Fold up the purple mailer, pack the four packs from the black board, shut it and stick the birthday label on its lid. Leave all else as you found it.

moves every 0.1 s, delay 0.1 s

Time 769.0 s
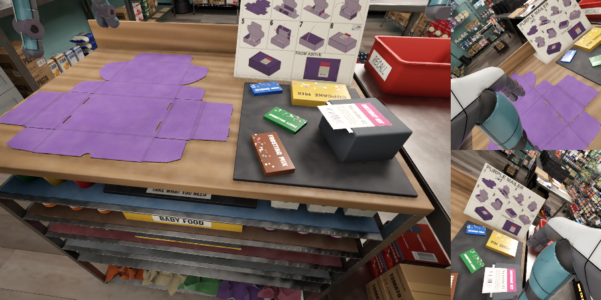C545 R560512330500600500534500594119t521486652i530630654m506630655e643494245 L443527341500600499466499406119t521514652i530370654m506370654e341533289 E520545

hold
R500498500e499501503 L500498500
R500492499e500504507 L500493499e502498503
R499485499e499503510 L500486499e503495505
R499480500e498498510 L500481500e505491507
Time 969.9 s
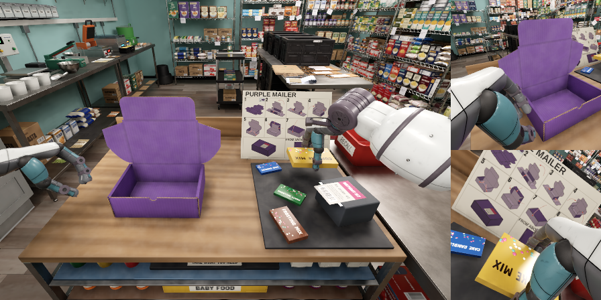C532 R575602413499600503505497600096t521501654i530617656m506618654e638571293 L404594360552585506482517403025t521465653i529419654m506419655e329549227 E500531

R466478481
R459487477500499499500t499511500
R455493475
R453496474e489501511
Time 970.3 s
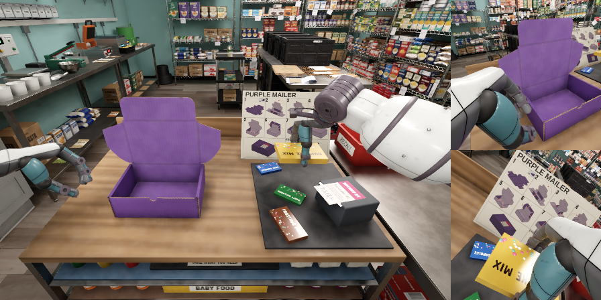C532 R558596404500600503504497600096t521501654i530617656m506618654e635571296 L404594360552585506482517403025t521465653i529419654m506419655e329549227 E500531

R453498474499499500500e488500512
R453498474e485502513
R453498474e482504515
R452498474499499500500e480504516
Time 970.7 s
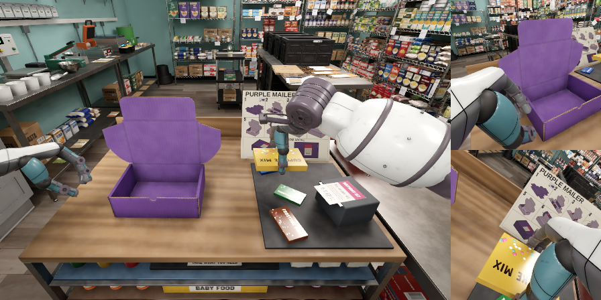C532 R538595393500600503503497600096t520501653i530617656m506618654e629572301 L404593360552585506482517403025t521465653i529419654m506419655e329549227 E500531

R452499474e477504517
R452498475500499500500e476503517
R452499475e473503518
R452499478e469503520
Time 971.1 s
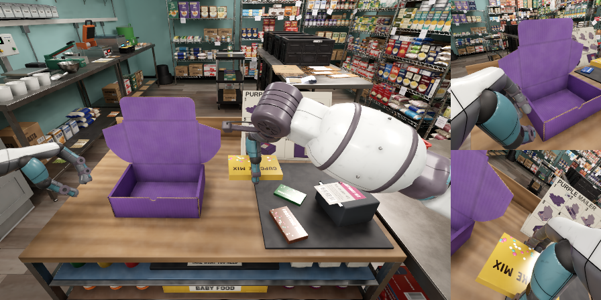C532 R517595382500600503502497600096t520501653i530617656m506618654e618573309 L404594360552585506482517403025t521465653i529419654m506419655e329549227 E500531

R451499483499499500500e465503521
R449500489e459502522
R448499496e455500522
R447500500e454500520
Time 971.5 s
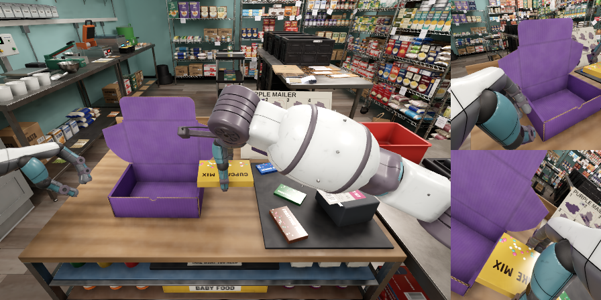C532 R495595377500600502501498600096t520501653i530617656m506618654e601574318 L404593360552585506482517403025t521465653i529419654m506419655e329549227 E500531

R446501503500499500500e453499518
R446501505e452498516
R447502505e452498514
R449506506e454500511
